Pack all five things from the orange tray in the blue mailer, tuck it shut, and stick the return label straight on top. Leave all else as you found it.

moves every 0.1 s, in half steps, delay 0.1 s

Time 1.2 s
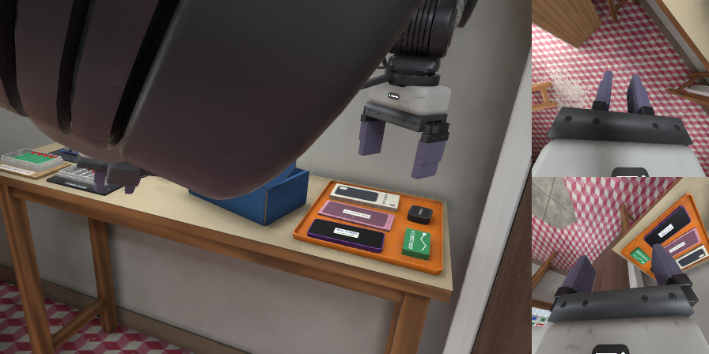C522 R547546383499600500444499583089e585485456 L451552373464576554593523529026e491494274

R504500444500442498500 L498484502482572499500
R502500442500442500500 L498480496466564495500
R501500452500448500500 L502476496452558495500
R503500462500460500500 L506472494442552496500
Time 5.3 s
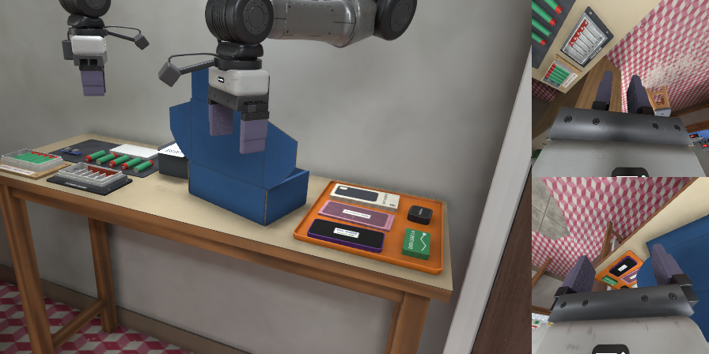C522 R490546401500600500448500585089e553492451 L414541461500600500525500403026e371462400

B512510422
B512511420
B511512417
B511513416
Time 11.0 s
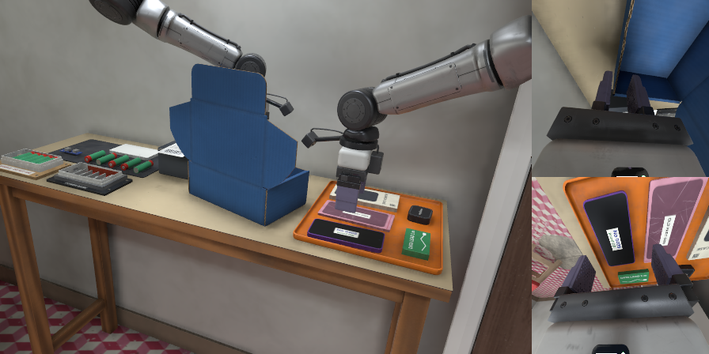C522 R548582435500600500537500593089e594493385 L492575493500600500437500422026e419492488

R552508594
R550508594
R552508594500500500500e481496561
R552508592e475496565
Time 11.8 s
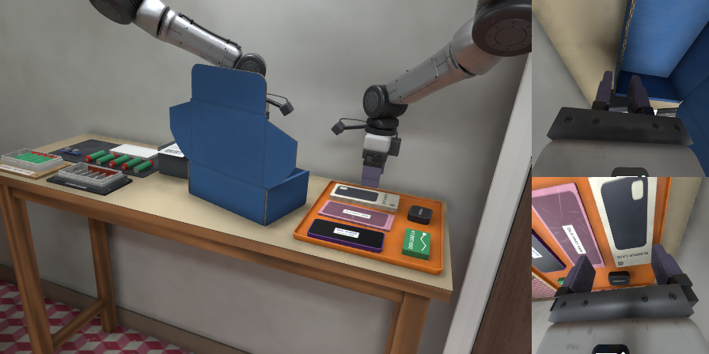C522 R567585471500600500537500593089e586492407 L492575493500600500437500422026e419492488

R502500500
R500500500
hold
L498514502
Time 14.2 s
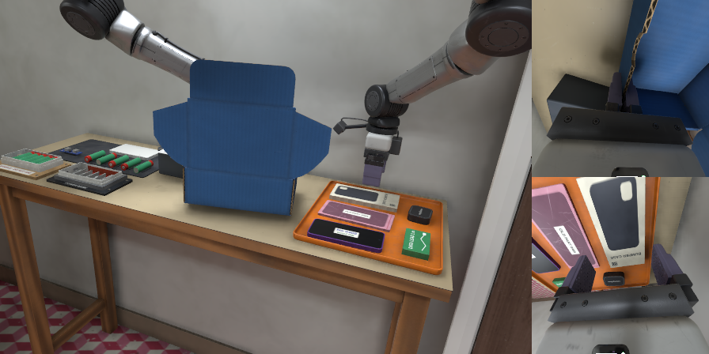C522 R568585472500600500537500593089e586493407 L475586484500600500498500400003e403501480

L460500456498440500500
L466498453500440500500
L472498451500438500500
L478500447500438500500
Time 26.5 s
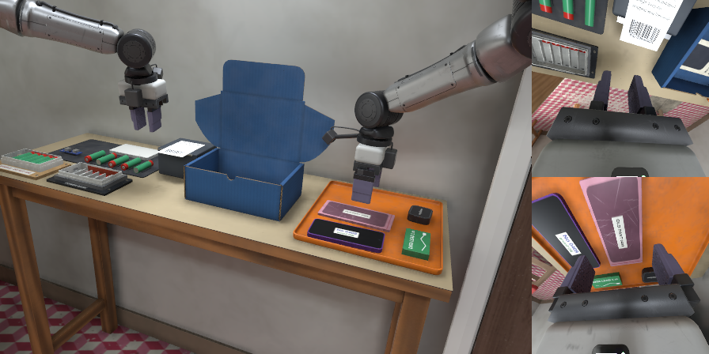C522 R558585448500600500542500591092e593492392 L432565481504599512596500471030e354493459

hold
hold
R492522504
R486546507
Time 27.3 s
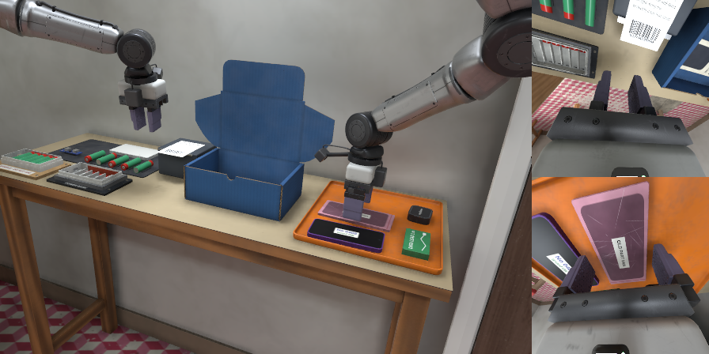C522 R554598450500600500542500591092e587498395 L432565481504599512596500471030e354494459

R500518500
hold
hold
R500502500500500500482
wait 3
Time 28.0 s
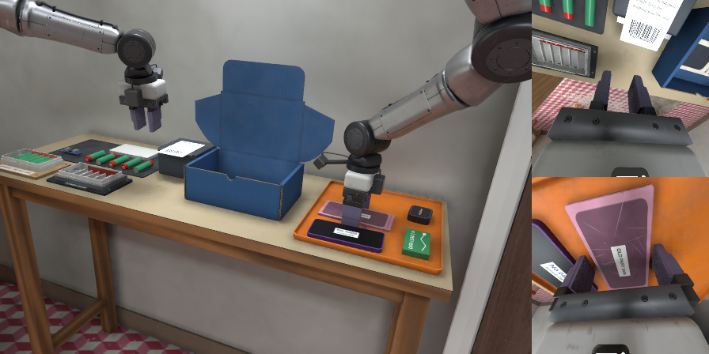C522 R554601450500600500542500591091e584501396 L432565481504599512596500471030e354493459

hold
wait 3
R500500500500500500494
hold
hold
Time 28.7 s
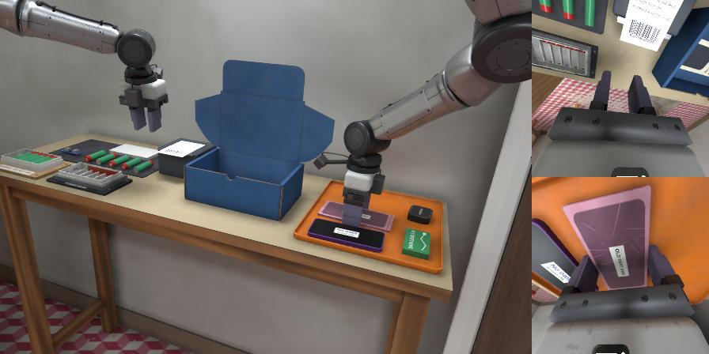C522 R554601450500600500542500591078e584501396 L432565481504599512596500471030e354494459

R498472500
R494442500
R480418499
R456408496e530466497
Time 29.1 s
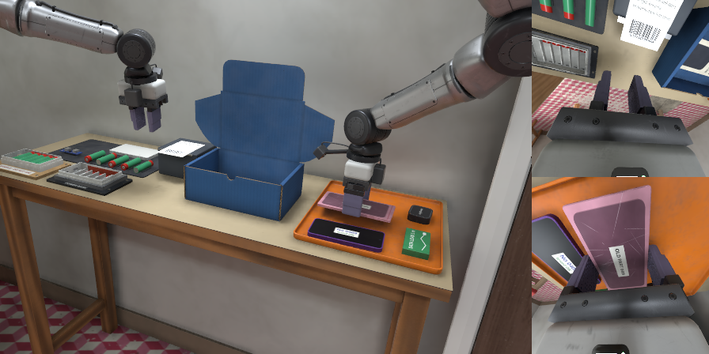C522 R553593450500600500542500591078e587498395 L432565481504599512596500471030e354493459

R432414501500498500500
R418430507
R401452516500496500500
R395470526
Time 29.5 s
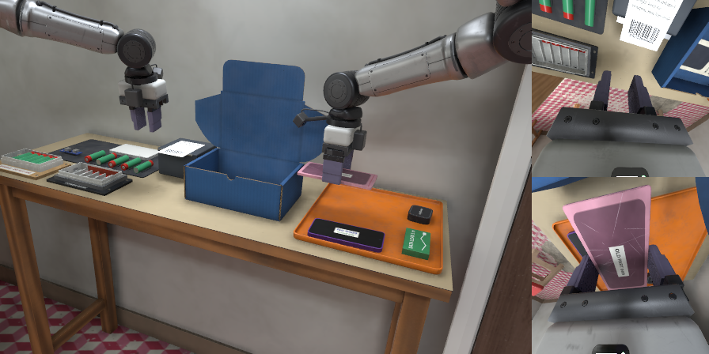C522 R539576450500600500541500591078e590494396 L432565481504599512596500471030e354493459

R393484534
R394492540500498502500
R396502544
R398508548500498500500e417524567
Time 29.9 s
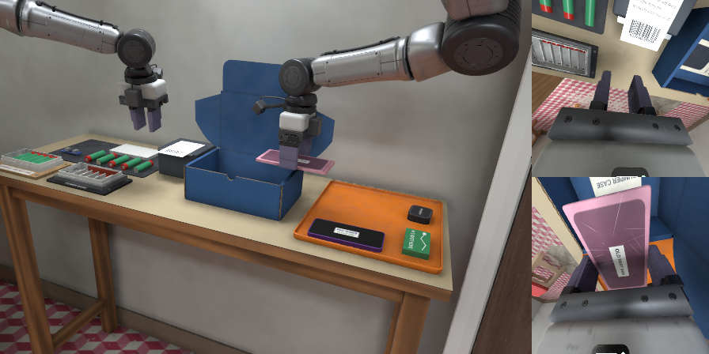C522 R516573458500600500539500592078e578500407 L432565481504599512596500471030e354493459

R400512550500498500500e413518564
R404512550500498500500
R418510541
R439506529
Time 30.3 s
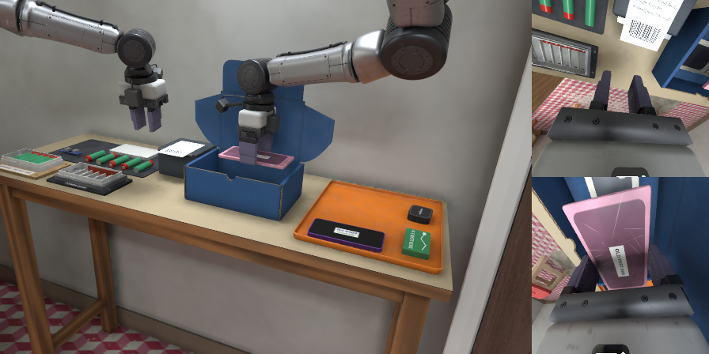C522 R494575468500600500538500593078e560504421 L432564481504599512596500471030e354493459

R469502515
R492500506
hold
hold
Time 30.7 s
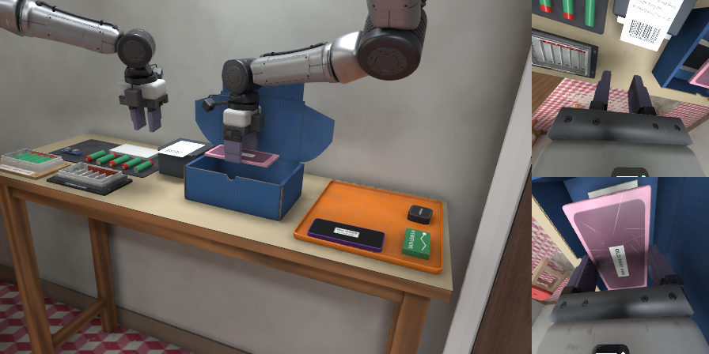C522 R489576471500600500538500593078e551506424 L432565481504599512596500471030e354493459

R500522500500498500500
R500548500
R500570498
R500578500
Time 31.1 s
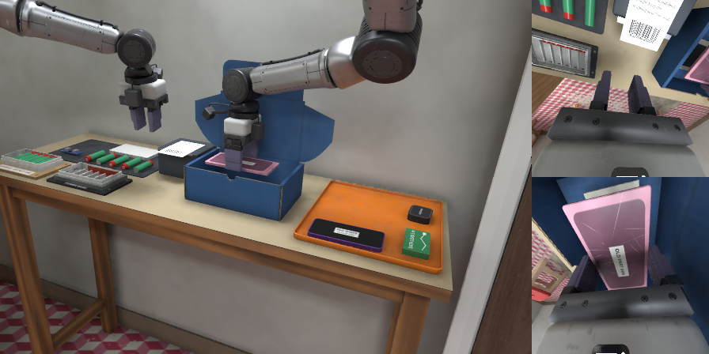C522 R489583471500600500537500593078e549507424 L432565481504599512596500471030e354493459

R500568500
R500548500
R500532500
R500524500500500500510
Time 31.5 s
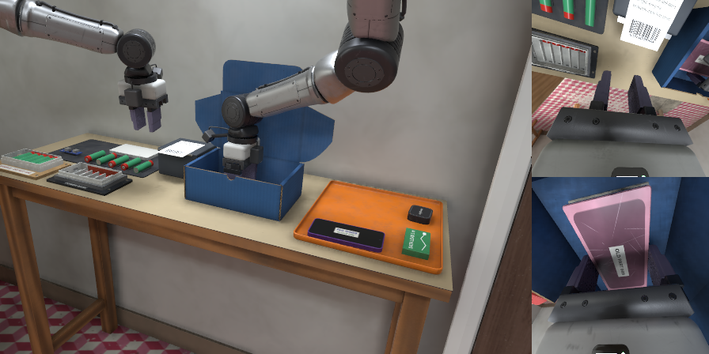C522 R489596471500600500537500593078e541511422 L432565481504599512596500471030e354493459

R500514500
hold
hold
hold
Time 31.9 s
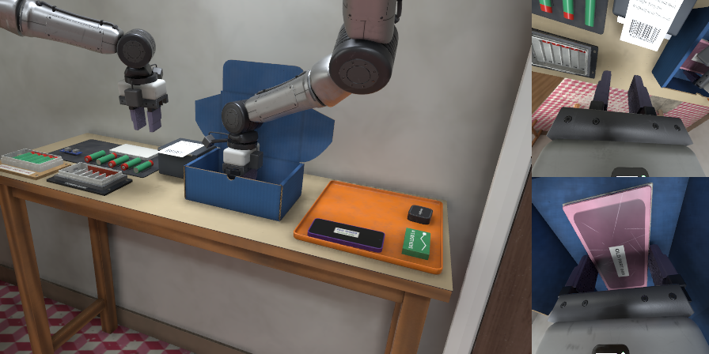C522 R489598471500600500537500593085e540512422 L432565481504599512596500471030e354493459

hold
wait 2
R500474500
R500446500
R502422502e546476512
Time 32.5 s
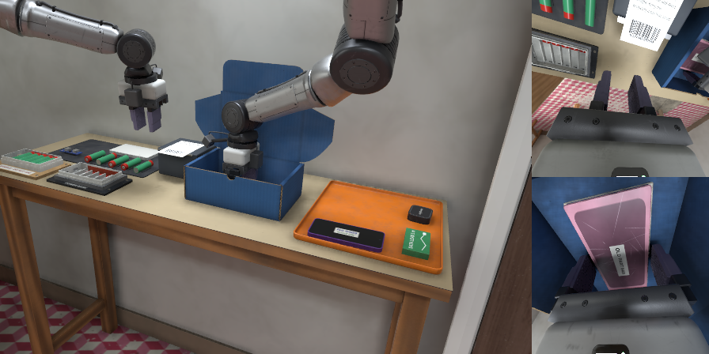C522 R489596471500600500537500593088e541511422 L432565481504599512596500471030e354493459

R504412498500502500492e550472512
R512416491
R523434477
R544458460
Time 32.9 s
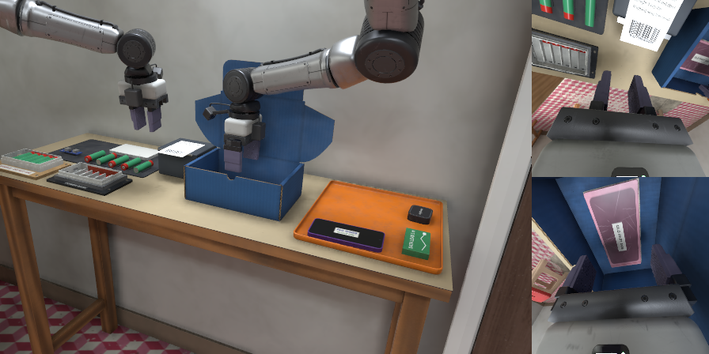C522 R490579471500600501538500593088e551506423 L432564481504599512596500471030e354493459

R562476447
R577492439
R581504435
R583512435500498500500
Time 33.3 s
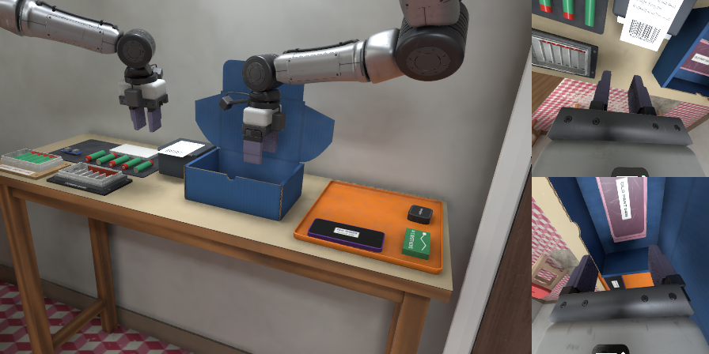C522 R502572460500600500538500593080e567504415 L432565481504599512596500471030e354493459

R581516437
R581518439e565478441
R581520439
R581522439
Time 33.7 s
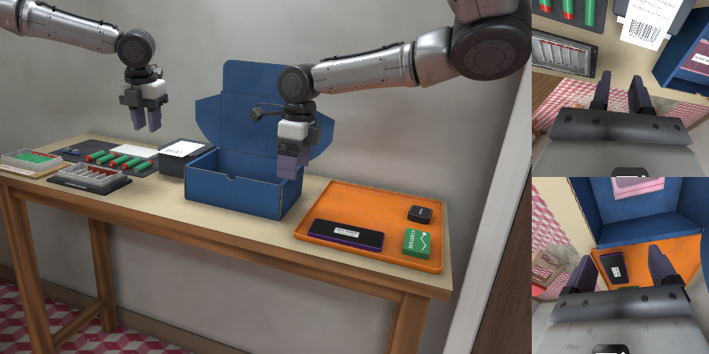C522 R519575447500600501537500593080e581500402 L432565481504599512596500471030e354493459

R579526439498498500500
R578530441
R576532443500498500500
R562528453
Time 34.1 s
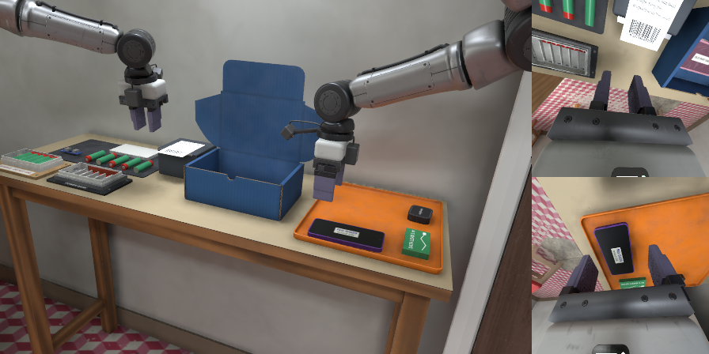C522 R537581434500600500536500593080e592495388 L432564481504599512596500471030e354494459

R543520466
R521512485
hold
R500500500
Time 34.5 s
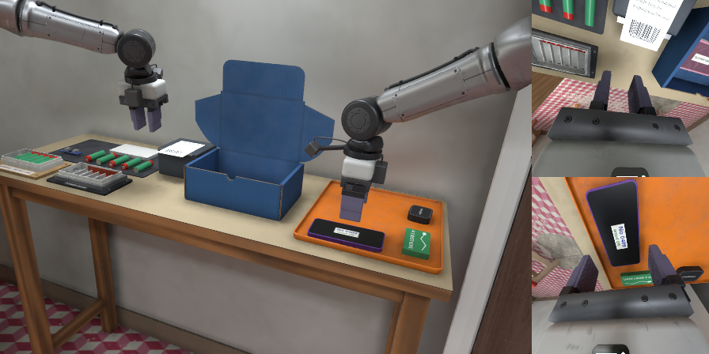C522 R547586426500600500535500594080e596492380 L432565481504599512596500471030e354494459

hold
hold
hold
hold
R494524504
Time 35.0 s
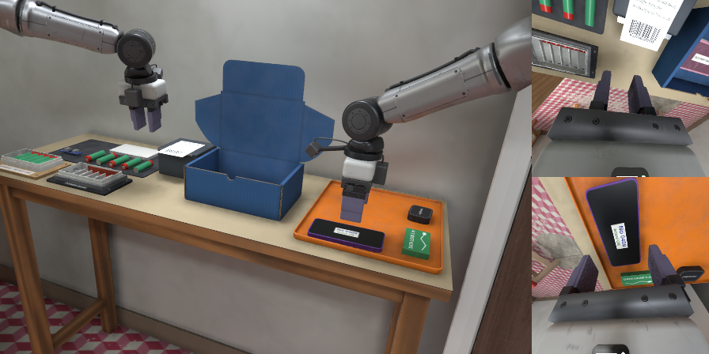C522 R547585426500600500535500594080e596492380 L432565481504599512596500471030e354494459

R490548508
R490556506
R494552502
R500544500e481518513
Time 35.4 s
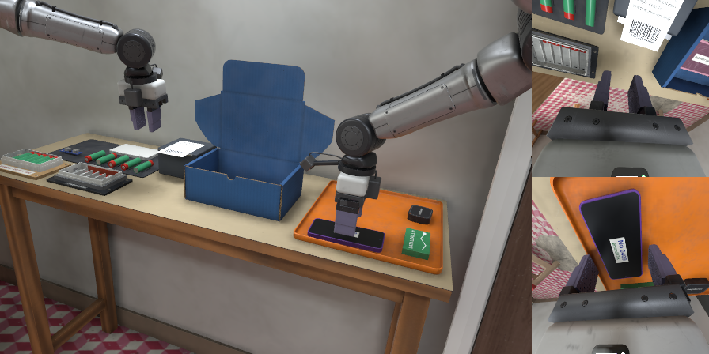C522 R545596427500600500536500593080e590498383 L432565481504599512596500471030e354494459

R500532500
R500516502
R500506500
hold
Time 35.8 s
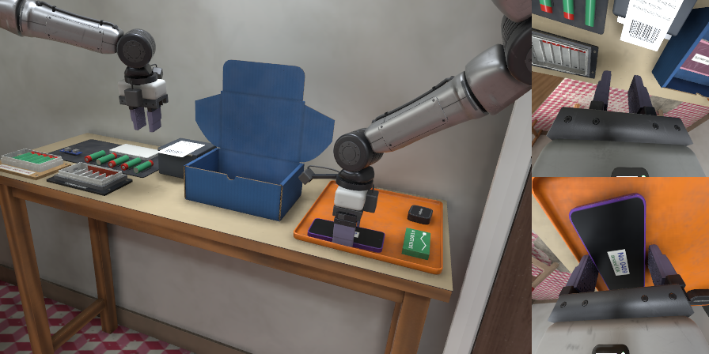C522 R545601427500600500535500594080e589500384 L432565481504599512596500471030e354494459

R500500500500500500487
hold
hold
hold
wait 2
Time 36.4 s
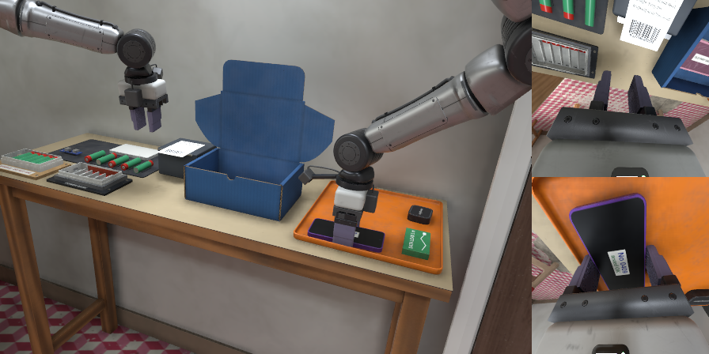C522 R545601427500600500535500594071e588500384 L432565481504599512596500471030e354494459

hold
R500500500500500500494
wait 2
R498472500
R494440504
R481416517
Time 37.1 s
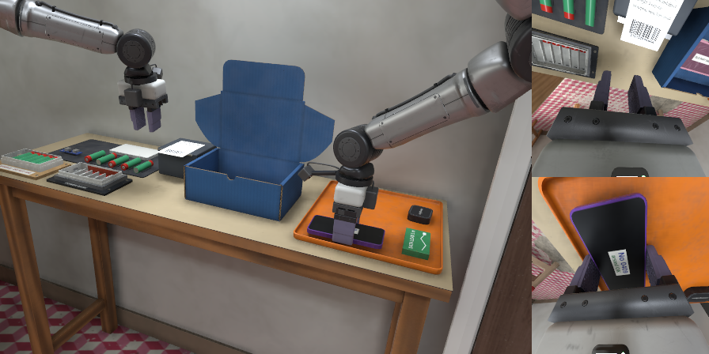C522 R544597427500600500535500594071e589499384 L432565481504599512596500471030e354494459

R463408532
R444416546500502500500
R434430555
R423452565
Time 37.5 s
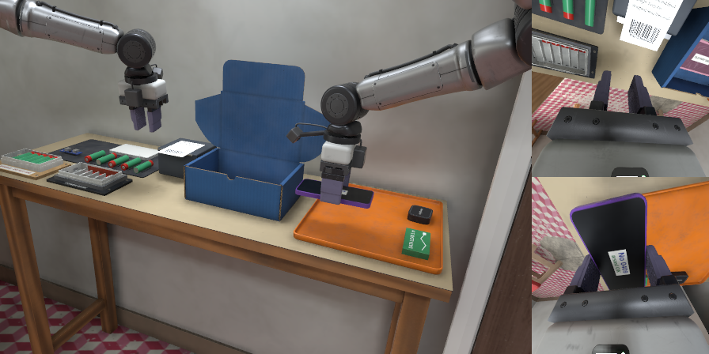C522 R536579435500600500536500593071e592495387 L432565481504599512596500471030e354494459

R419472573e449522578
R415488577e439524582
R415496577e429524579
R413502572e423524573
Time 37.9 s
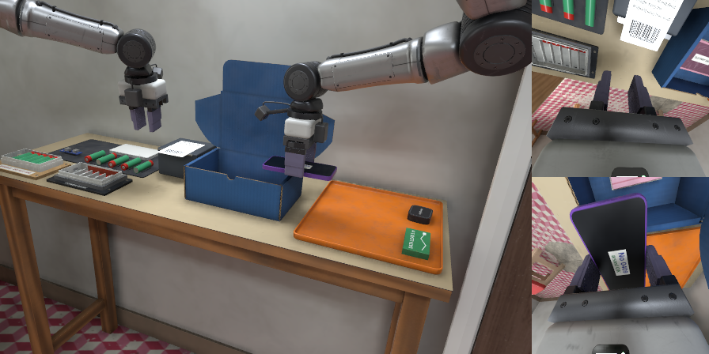C522 R518574450500600500536500593071e582499402 L432565481504599512596500471030e354494459

R411504570e417520569
R409504566500502500500e413518564
R409504562
R424506551
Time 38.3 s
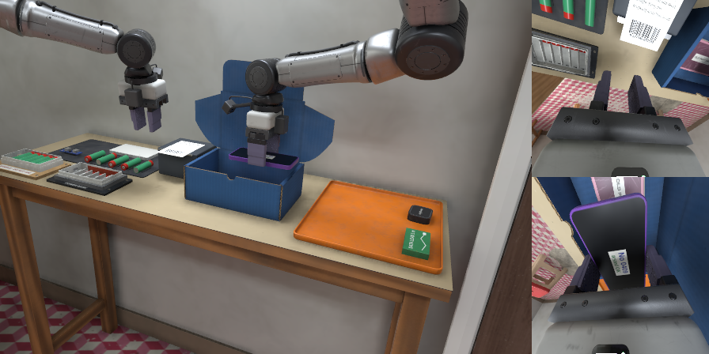C522 R499575465500600499537500593071e564504418 L432565481504599512596500471030e354493459

R442506536
R471504519
R490500506
hold
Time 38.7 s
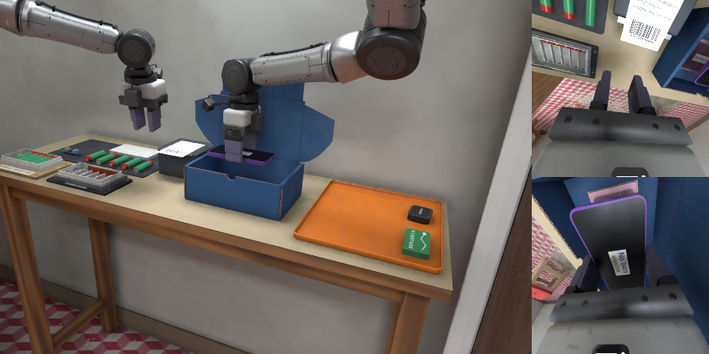C522 R488576471500600500537500593071e551505425 L432565481504599512596500471030e354493459

hold
R502520500
R502544500
R500566498
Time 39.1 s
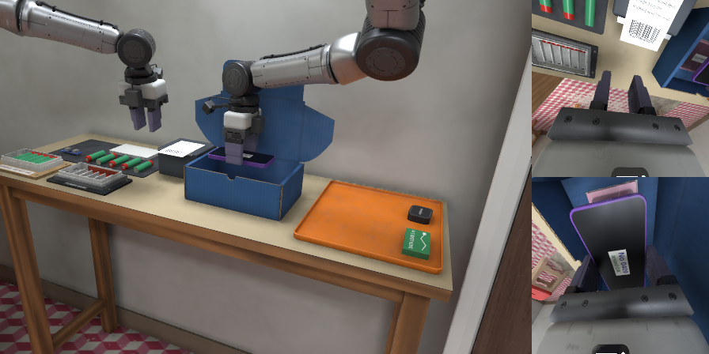C522 R489579472500600500537500593071e551506425 L432565481504599512596500471030e354493459

R500574498
R502562500
R500544500
R500530502
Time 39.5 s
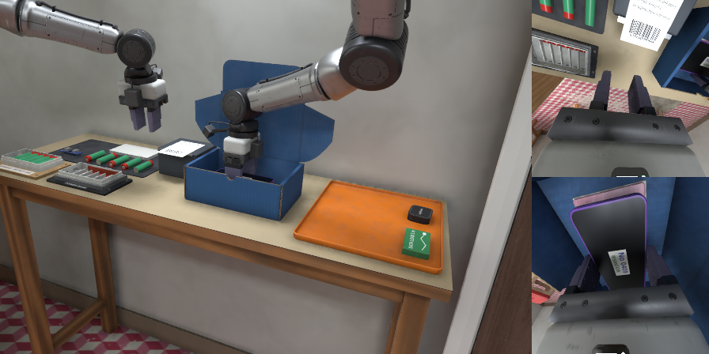C522 R489593471500600500537500593071e544510423 L432565481504599512596500471030e354493459

R500522500500500500511
R500512500
hold
hold
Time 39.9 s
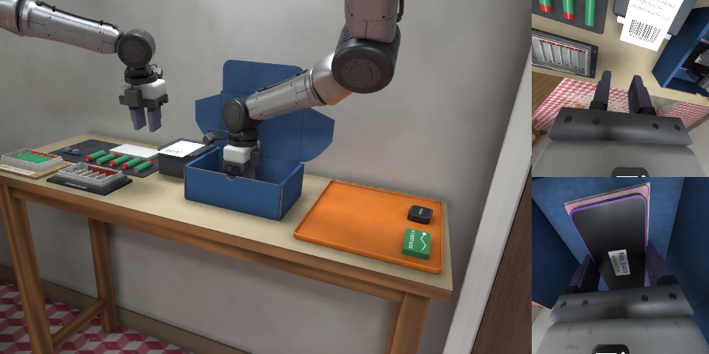C522 R489597471500600500537500593074e541511422 L432565481504599512596500471030e354493459

hold
hold
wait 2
R500474500
R500444500e538482508
